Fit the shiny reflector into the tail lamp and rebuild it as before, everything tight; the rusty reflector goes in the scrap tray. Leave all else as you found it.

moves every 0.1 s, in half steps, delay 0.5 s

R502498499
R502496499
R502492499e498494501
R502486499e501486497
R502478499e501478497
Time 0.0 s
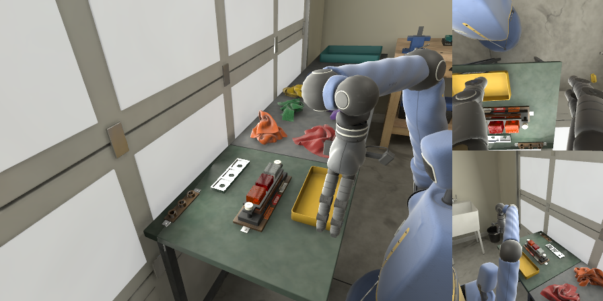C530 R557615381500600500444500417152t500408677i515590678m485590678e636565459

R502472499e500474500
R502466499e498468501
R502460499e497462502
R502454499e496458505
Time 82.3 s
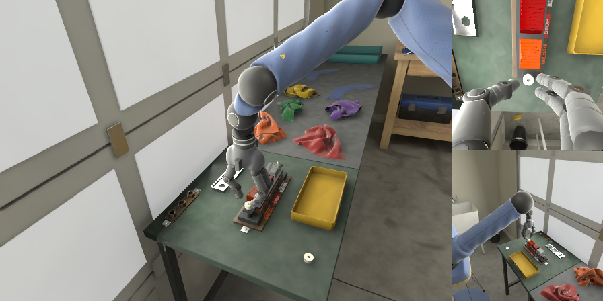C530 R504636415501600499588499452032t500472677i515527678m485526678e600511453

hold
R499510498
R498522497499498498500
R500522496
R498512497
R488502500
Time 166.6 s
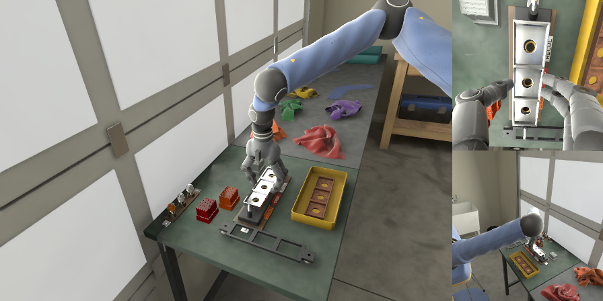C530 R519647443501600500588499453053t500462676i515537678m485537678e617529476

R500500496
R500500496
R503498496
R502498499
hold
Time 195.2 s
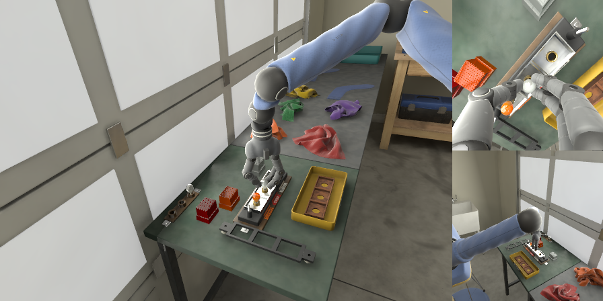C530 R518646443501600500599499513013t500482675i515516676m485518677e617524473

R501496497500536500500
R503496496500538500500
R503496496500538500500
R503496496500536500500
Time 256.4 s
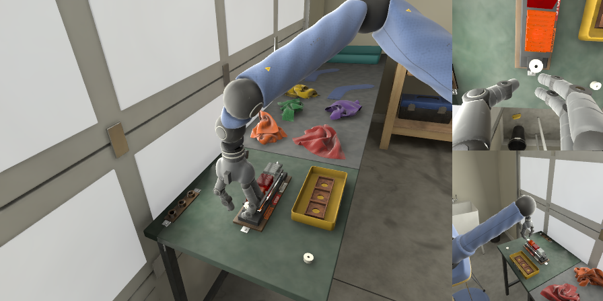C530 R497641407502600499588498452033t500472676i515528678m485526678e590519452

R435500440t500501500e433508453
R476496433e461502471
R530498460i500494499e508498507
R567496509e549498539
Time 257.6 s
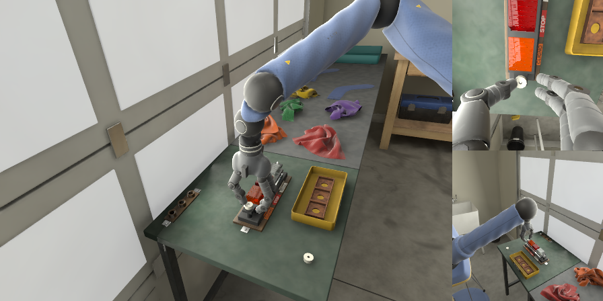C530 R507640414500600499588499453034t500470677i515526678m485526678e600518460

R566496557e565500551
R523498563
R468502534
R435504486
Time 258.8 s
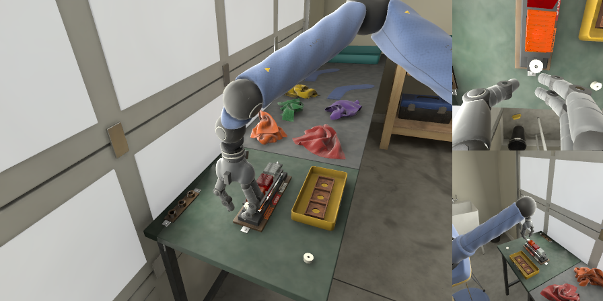C530 R496642407502600499588498452033t500472676i515528679m485526678e590520452

R435500440e433508453
R476496433i500497500e463502470
R532498459i500493499e508500507
R567496509i500498500e549498539
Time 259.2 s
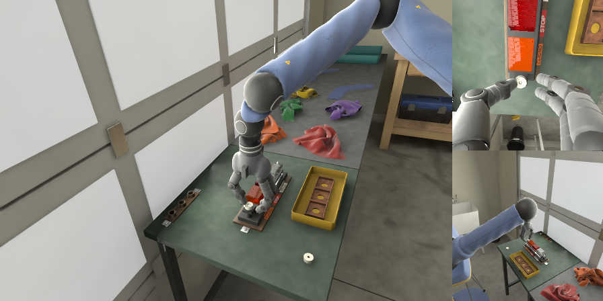C530 R507641414500600499588499453034t500470677i515526678m485526678e600519460

R568496556e566500553
R525498562e539506533
R468502534e484510495
R446504505
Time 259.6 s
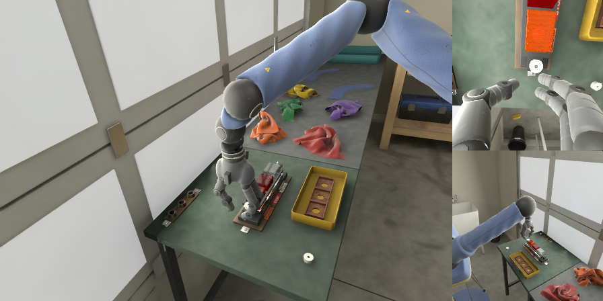C530 R496642407502600499588498452033t500472676i515528678m485526678e590519452

R465498494
R493494495
Ri500495499
Ri500494499
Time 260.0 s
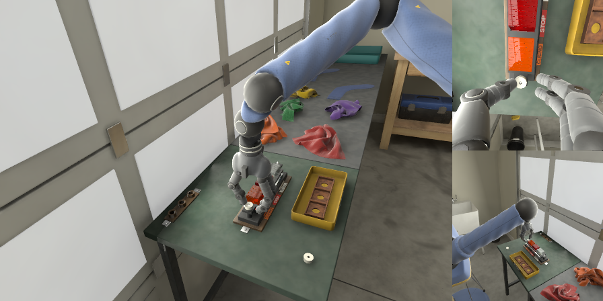C530 R507641414500600499588499453035t500469677i515526678m485526678e600519460

R486498476
R468498442i500493499
R481498433i500491498
R529500458i500491498
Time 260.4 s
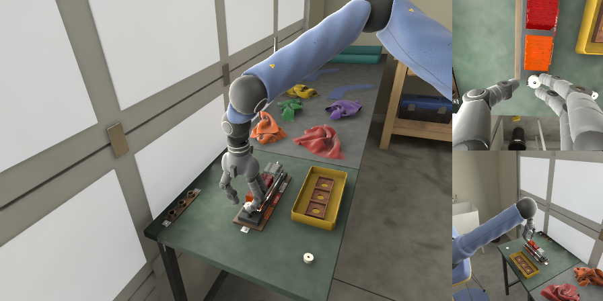C530 R500641415502600499588498453034t500472676i515531679m485526678e595520457

R566496507i500499500e551494538
R568494556i500503501e568496552
R526496563e539504533
R469502535i500502500e485512497
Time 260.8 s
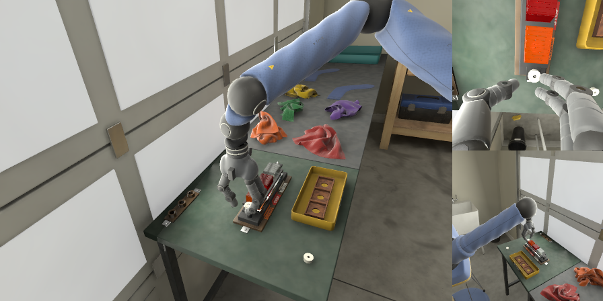C530 R498641410502600499588498453034t500472676i515531679m485526678e591520454

R435504486e445514467
R435498440e433508453
R475496431e460502470
R532498459i500493499e508498507
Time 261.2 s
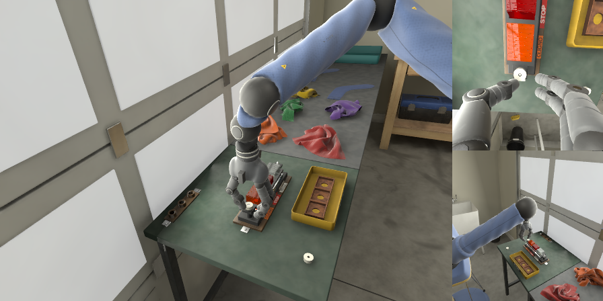C530 R506641410500600499588499453034t500469677i515524678m485526678e598519459

R567496509i500498500e549498539
R566496557e566502553
R531498560e543506536
R490502531e498508505
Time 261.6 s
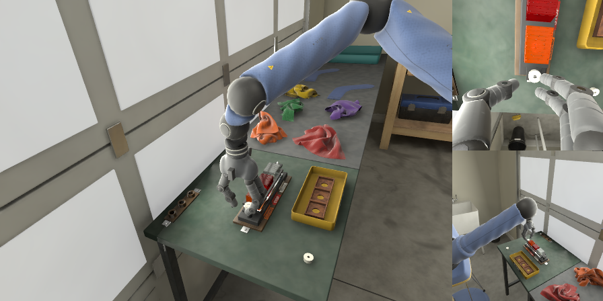C530 R497641410502600499588498453035t500472676i515532679m485526678e591520454

R469504501
R477500492
hold
hold
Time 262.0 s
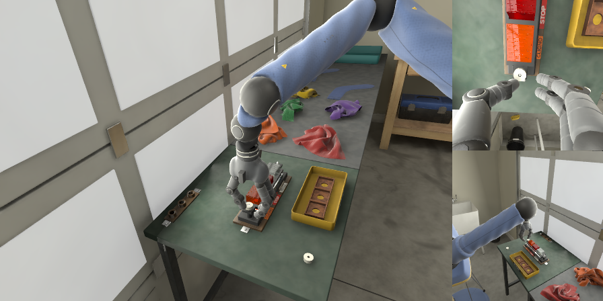C530 R506641411500600499588499453034t500469677i515526678m485526678e598519459

hold
hold
hold
hold
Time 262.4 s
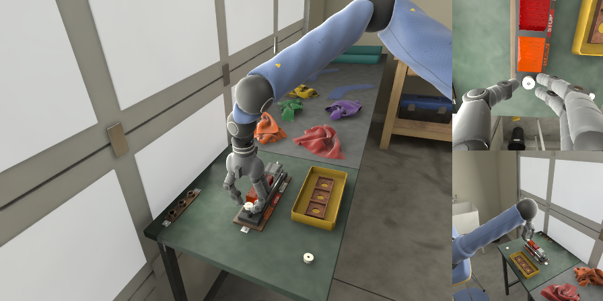C530 R503642414502600499588498453032t500472676i515526678m485526678e597520458

R501480497t500496500i500504500m500504500
R503464496t500492500i500508500m500508500
R505450493500502500500i500508500
R511450487500504500500m500505500
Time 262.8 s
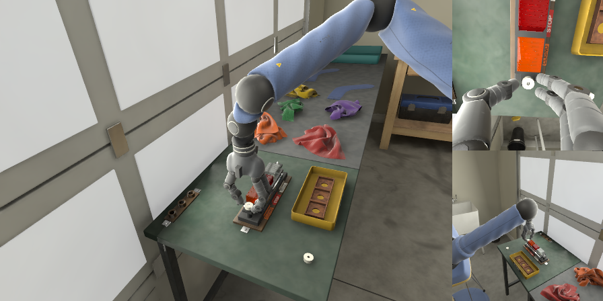C530 R503642415501600499588498452032t500472676i515526678m485526678e597520458

R528464468500514500500e518484499
R549486448500524500500e518494508
R568504430500532500500e515504515
R578516418500536500500e512512518
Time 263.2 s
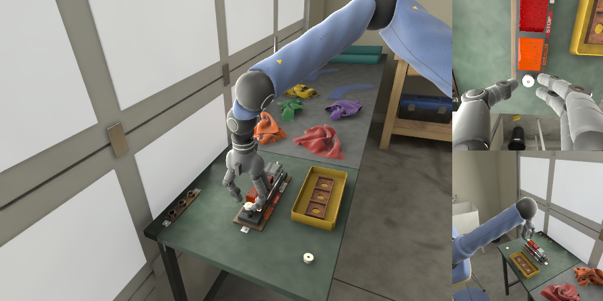C530 R503638414501600499588498452039t500468677i515529678m485530678e598518458

R581526416500538500500e504518516
R581534416499538498500e496522514
R578540418499536498500e485526511
R574548422499534498500e477528508
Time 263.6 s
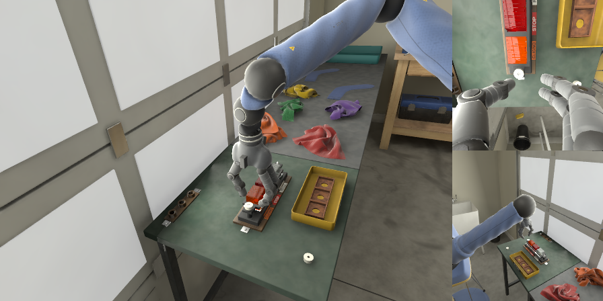C530 R509631408501600499583499444048t500464677i515535678m485534678e602514458

R559552437497528499500e473532506
R543552453497520499500
R524544473499510498500
R509530488499504498500
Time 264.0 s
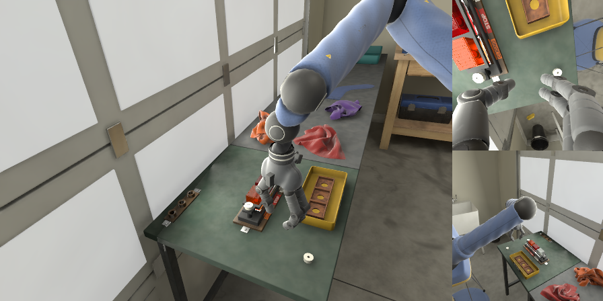C530 R526636391500600499564500423048t500464677i515535678m485534678e604516460

R503518494
R503512496
hold
hold
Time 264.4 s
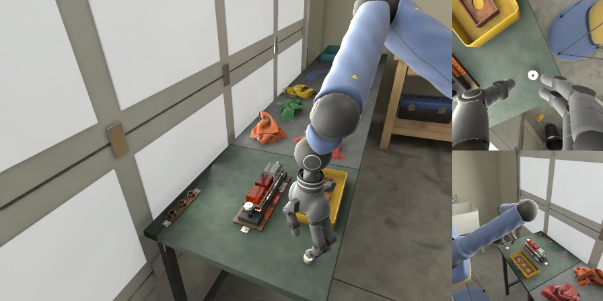C530 R539647378500600499547499412048t500464677i515535678m485534678e598521461

hold
R502508499t500505500i500495500m500495500
R502520499
R502522499t500505500i500495500m500495500
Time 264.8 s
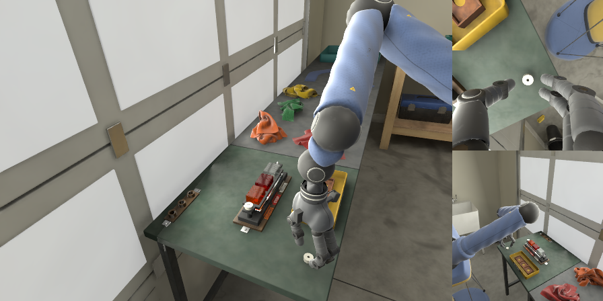C530 R540653377501600499545498411048t500464677i515535678m485535678e595525461

R501518497t500505500i500495500m500495500
R501512497t500505500i500495500m500495500
R501508497t500505500i500495500m500495500
Rt500505500i500495500m500495500
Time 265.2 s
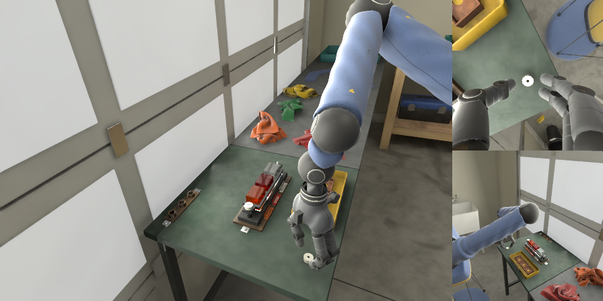C530 R541654377501600499545498411043t500467677i515533678m485532678e595526461

Rt500505500i500495500m500495500
Rt500505500i500495500m500495500
Rt500505500i500495500m500495500
Rt500505500i500495500m500495500
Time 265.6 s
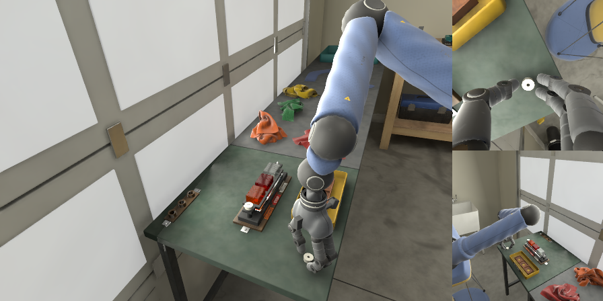C530 R541658377501600499545498411031t500473676i515527678m485526678e593529462

Rt500505500i500495500m500495500
Rt500501500i500499500m500499500
R501496497t500505498i500496498m500496498e503496498
R500482500t500509496i500493497m500493497
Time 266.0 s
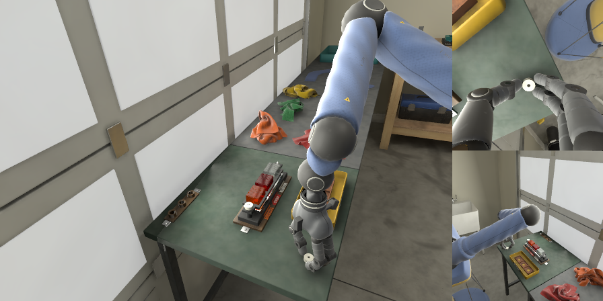C530 R541659377501600499545498411019t500479676i515521678m485521678e593529462

R499464507500498500500t500512495i500491496m500491496
R497444531500492500500
R497434561500486500500i500491497m500491497
R495434590500478500500e586470535
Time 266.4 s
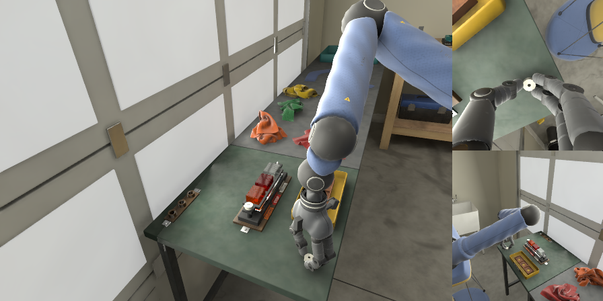C530 R541658377501600499545498411015t500481677i515519679m485518679e593529462

R492444605502474499500e586476535
R492454612502472499500e581488535
R492462617502472499500e578496532
R491468619503472501500e570498527
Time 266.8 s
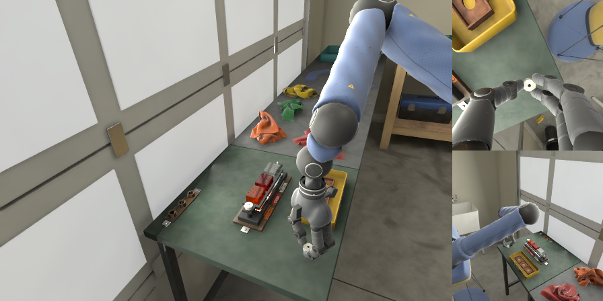C530 R540650382501600499549498413013t500482676i515517678m485517678e598525463

R492472621503472501500e561500523
R492476621503470501500e553502521
R492480621502470499500e544502517
R493484623503470498500
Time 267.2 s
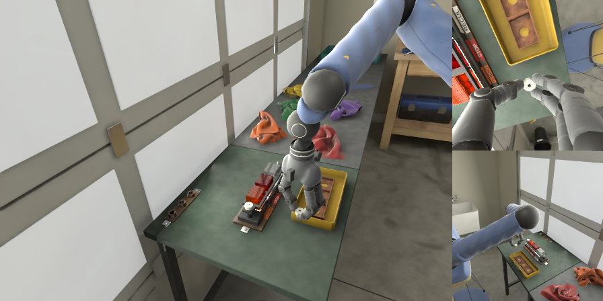C530 R539639405501600498565498424012t500482676i515517678m485517678e617520471

R493486623504470500500
R491492619503470501500
R491498615503472501500e516506507
R494506595503478501500
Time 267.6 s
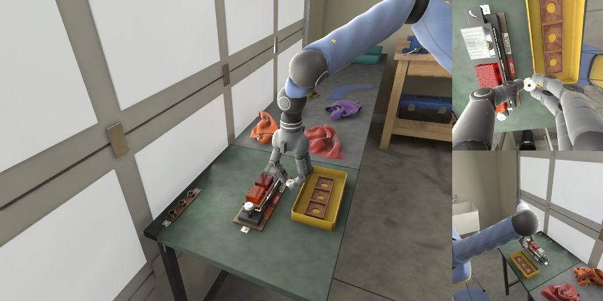C530 R537634431501600498580498440012t500482676i515517678m485517678e631520476

R495514569504484500500
R497524536504490500500
R499528510
R499522498
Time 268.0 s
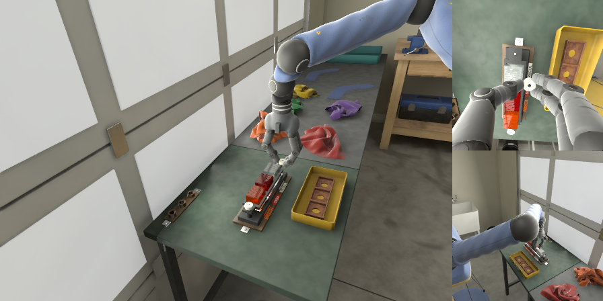C530 R535632458501600498591498459012t500482676i515517678m485517678e639521479

R501512497
hold
R501500497
hold
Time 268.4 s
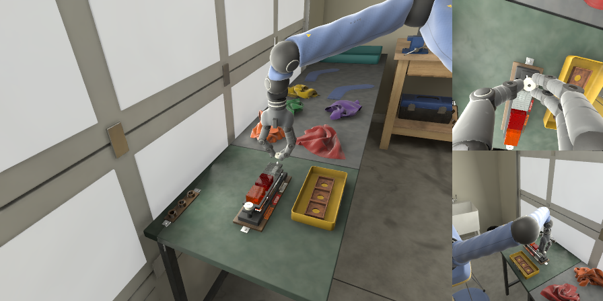C530 R534636471501600499595499469012t500482676i515517678m485517678e640523480

hold
hold
R497500495
R494502497
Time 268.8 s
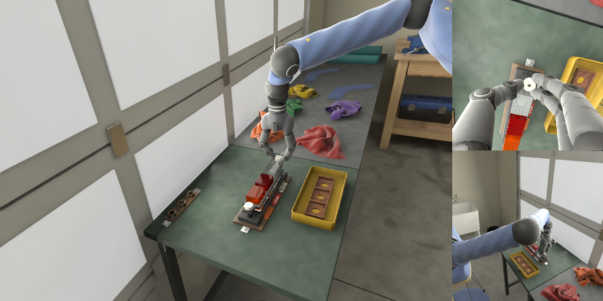C530 R534639471501600499595499469012t500482676i515517678m485517678e639524481

R494502497
R497500495
R502498495
hold
R503498501
